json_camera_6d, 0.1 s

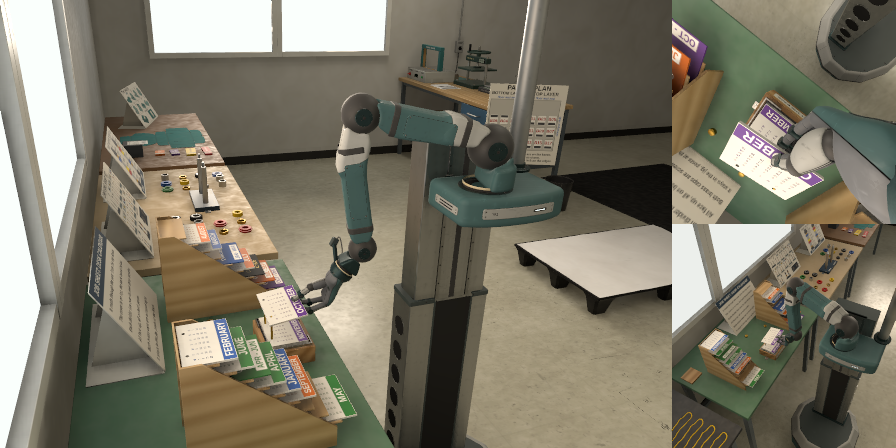R -108 210 1533, -96 28 -8, 20 84 50, 0, tips 15 40 124, 21 54 126, 4 55 124. Base. Camera 1750, 2 -92 -38
{"arm": {"position": [-0.108, 0.210, 1.533], "rotation": [-0.206, -0.461, 0.863, 0.201, 0.843, 0.499], "gripper": 0.000, "thumb": [0.015, 0.040, 0.124], "index": [0.021, 0.054, 0.126], "middle": [0.004, 0.055, 0.124]}, "base": [0.000, 0.000, 0.000]}

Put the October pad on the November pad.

{"arm": {"position": [-0.108, 0.218, 1.537], "rotation": [-0.206, -0.461, 0.863, 0.201, 0.843, 0.499], "gripper": 0.000, "thumb": [0.017, 0.059, 0.117], "index": [0.020, 0.043, 0.121], "middle": [0.005, 0.050, 0.122]}, "base": [0.000, 0.000, 0.000]}
